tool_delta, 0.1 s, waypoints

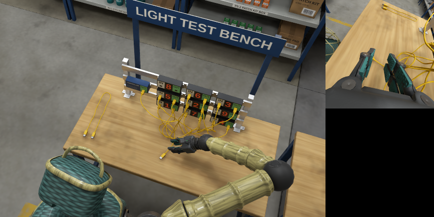R 115 1651 811, -67 70 25, 31 -4 95, 36. Base. Camera 2591, 3 84 54, 100 -3 0

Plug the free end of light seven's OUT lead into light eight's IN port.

R503495512516492484500 B500500500
